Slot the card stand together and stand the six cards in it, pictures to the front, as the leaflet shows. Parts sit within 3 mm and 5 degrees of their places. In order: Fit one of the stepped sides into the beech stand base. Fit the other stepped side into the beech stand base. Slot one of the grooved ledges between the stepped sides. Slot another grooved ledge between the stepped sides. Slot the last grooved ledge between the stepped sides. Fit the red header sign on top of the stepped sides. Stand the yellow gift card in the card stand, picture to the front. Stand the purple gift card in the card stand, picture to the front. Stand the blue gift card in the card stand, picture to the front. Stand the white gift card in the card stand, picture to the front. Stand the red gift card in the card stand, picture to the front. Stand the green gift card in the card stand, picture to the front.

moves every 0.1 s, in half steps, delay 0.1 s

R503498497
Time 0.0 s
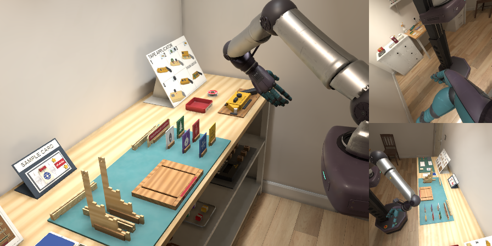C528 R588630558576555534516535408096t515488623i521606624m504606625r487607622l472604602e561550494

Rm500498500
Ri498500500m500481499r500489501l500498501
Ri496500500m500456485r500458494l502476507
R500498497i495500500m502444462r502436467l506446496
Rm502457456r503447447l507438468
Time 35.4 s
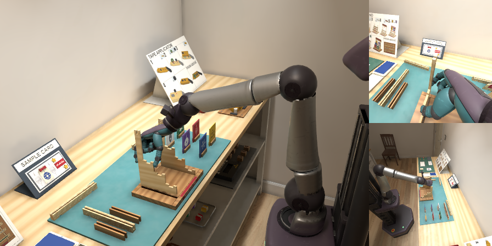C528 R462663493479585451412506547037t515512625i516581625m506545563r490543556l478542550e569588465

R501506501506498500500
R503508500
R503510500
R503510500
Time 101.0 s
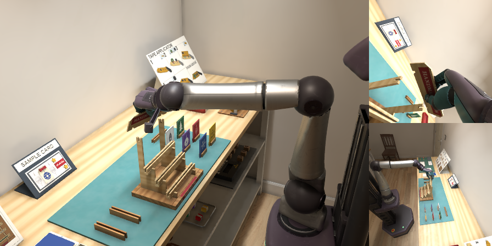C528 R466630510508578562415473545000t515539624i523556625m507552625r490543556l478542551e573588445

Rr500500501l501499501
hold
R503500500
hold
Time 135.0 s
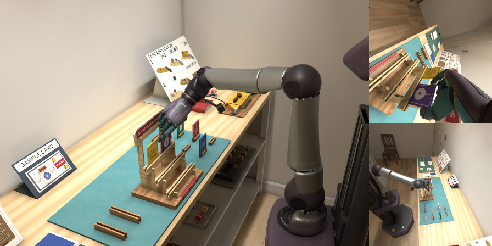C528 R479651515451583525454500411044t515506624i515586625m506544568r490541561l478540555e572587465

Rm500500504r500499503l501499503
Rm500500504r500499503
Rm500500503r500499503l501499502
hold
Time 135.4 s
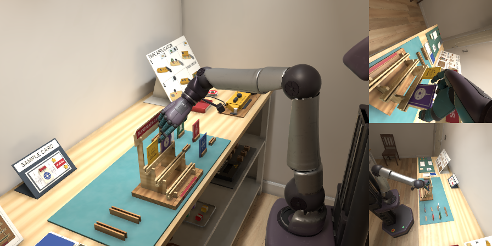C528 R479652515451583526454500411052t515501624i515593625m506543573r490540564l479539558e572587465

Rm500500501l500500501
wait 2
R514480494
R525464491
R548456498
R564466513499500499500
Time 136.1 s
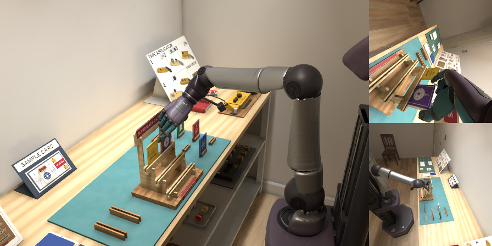C528 R480649515451583525454500411052t515501624i515593625m506543574r490540566l479539559e573587464

R578498539
R586530563t500499500
R590554580
R588562587
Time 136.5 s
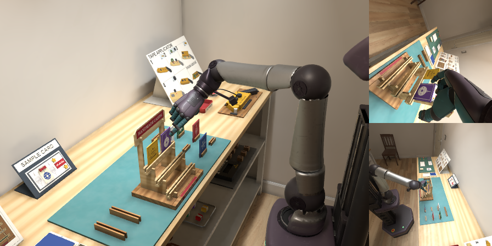C528 R491647519451584525454500411052t515501624i515593625m506543574r490540566l479539559e577587463

R590564588
R590564588
R587564586e461514554
R581560580
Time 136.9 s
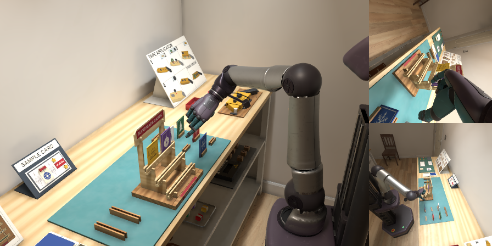C528 R505657533451584525454500411053t515500624i515593625m506543574r490540566l479539559e572588469

R568550565501502499500
R554538550
R537524531
R519512518
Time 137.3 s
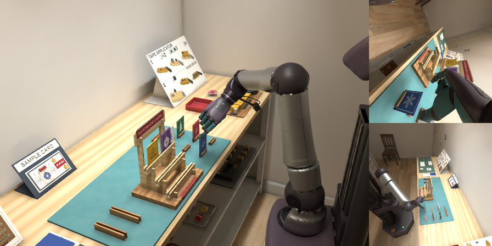C528 R516666544452584525454500411053t515500624i515593625m506543574r490540566l479539559e567590477

R509504508
hold
hold
R501500499
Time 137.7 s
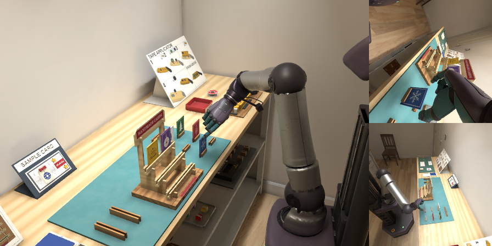C528 R519668547452584526453500412053t515500624i515593625m506543574r490540566l479539559e567591479

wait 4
R500498497
hold
hold
R493514502
R485528508
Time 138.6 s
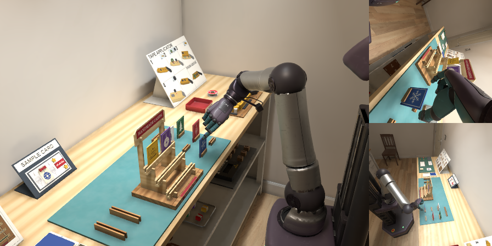C528 R519668546452584526453500412053t515500624i515593625m506543574r490540566l479539559e567591479

R478542512
R475544512
R479540511
R485530508
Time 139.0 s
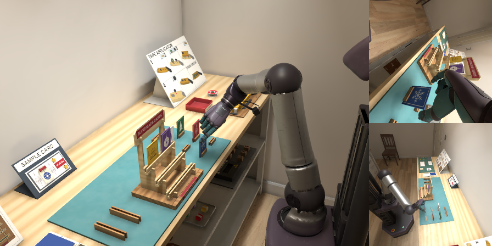C528 R516673548452584526453500412053t515500624i515593625m506543574r490540566l479539559e564592482

R490518505
hold
hold
Rt500505500i500494500
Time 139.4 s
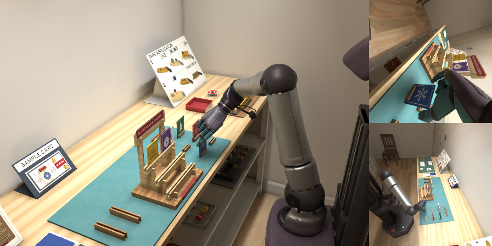C528 R513677549452584526453500412053t515500624i515593625m506543574r490540566l479539559e562593485

Rt500511500i500488500
Rt500511500i500488500
Rt500511500i500490500
Rt501501500i501498500
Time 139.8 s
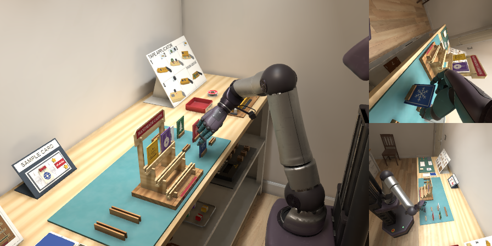C528 R513677549452584526453500412041t515507625i514584625m506543574r490540566l479539559e562593485

Rt501502500i501496500m500500498r500501498l500500498
Rm500500497r500500497
Rt499504500m500500497l501500497
Ri500496500m500500497r500500497l501501498
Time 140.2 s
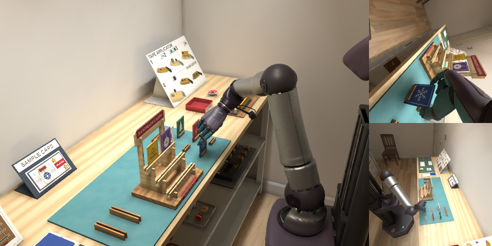C528 R513677549452584526453500412042t515507624i515584625m506543572r490540564l478539558e562593485

hold
hold
R501478499
R501456493
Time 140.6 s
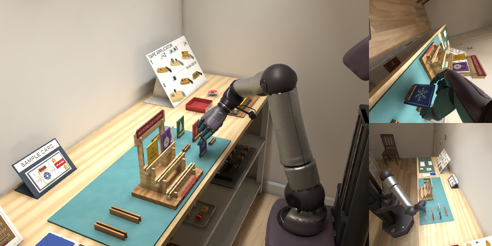C528 R513677549452584526453500412042t514507624i515584625m506543569r490541562l479540556e562593485

R501442466t501505500m500500499r500501499l500500499
R503444432
R502450398
R498456378
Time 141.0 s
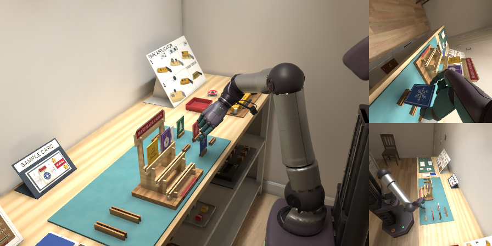C528 R513669543452584526453501412041t515507624i515584625m506543569r490541561l479540555e566591479

R486460370
R471462370
R457460373
R444460378
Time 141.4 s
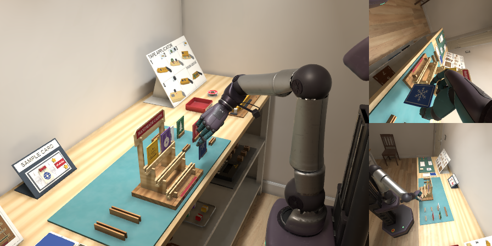C528 R510663523452584526453501412041t515507624i515584625m506543569r490541561l478540555e577587463

R434460382
R428460387
R415460397
R404462409
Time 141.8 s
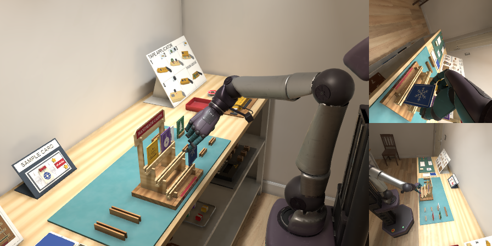C528 R500656505452584526453501412041t515507624i515584625m506543569r490541561l478540555e588587454

R396466421499498501500
R398474433
R415492454
R437510477499500501500
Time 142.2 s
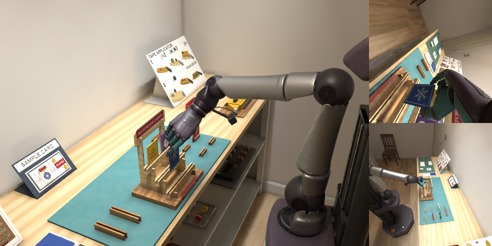C528 R484651492452584525454501411041t515507624i515584625m506543569r490541561l478540555e588587454

R463518493
R482514499
hold
hold
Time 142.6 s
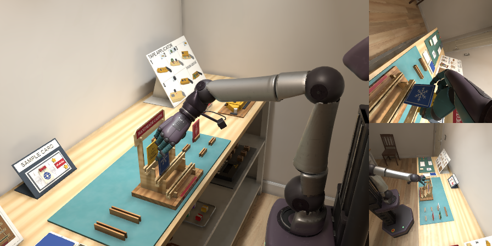C528 R477654490452584525454500411041t515507624i515584625m506543569r490541561l478540555e583586457

hold
R501500501
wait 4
R503498503
hold
hold
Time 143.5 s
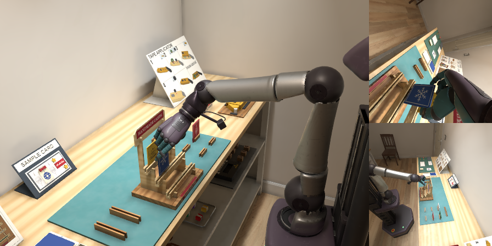C528 R477654490452584525454500411041t515507624i515584625m506543569r490541561l478540555e583586457

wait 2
R501502501
R501506501
R501510501
R501512501
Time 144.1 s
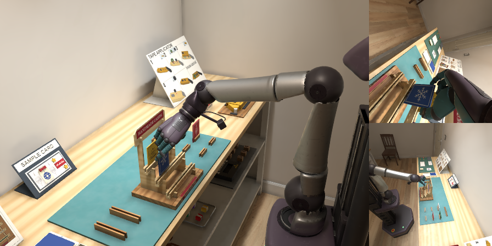C528 R477654491452584525454500411041t515507624i515584625m506543569r490541561l478540555e583586458

R501512501
R503512500
R503514500
R503514500
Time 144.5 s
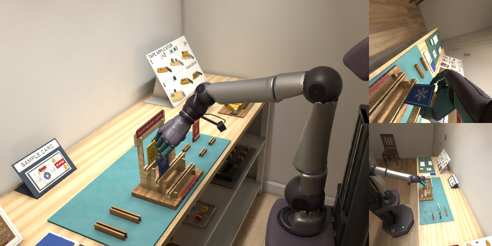C528 R477656491452584525454500411041t515507624i515584625m506543569r490541561l478540555e582586458

R501514501
R501514501
R501512501
R501512501
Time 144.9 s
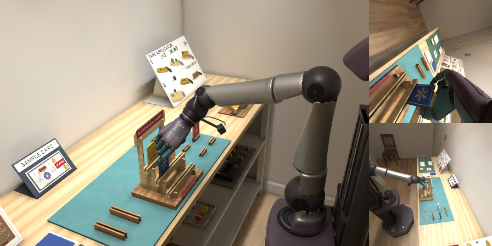C528 R477659491452584525454500411041t515507624i515584625m506543569r490541561l478540555e582586458

hold
hold
hold
R501500499
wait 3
